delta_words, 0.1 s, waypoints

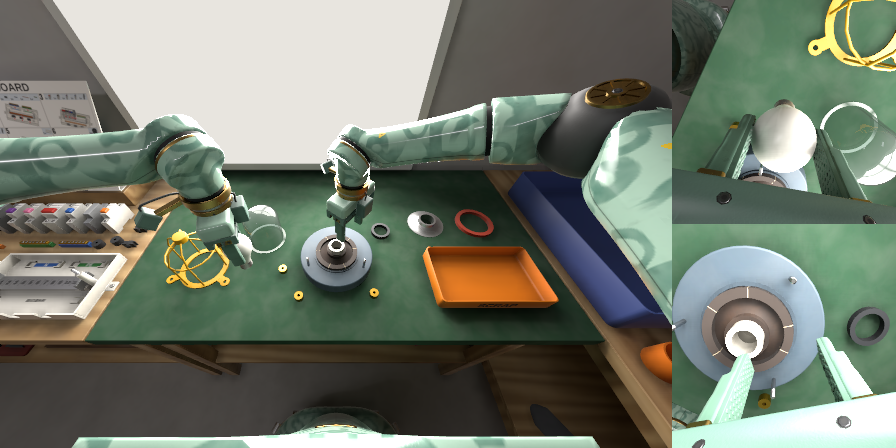R 34 422 357, 2 100 2, 64 -3 77, 60. L -197 366 259, -1 100 0, -34 0 94, 53. Base. Head 0 49. Camera 527, 0 75 66, 100 0 0

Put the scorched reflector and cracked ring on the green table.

R left 32 down 13 near 24 tipleft 1 L right 1 up 1 away 1 tipaway 0 close 6 B500500500 E499500
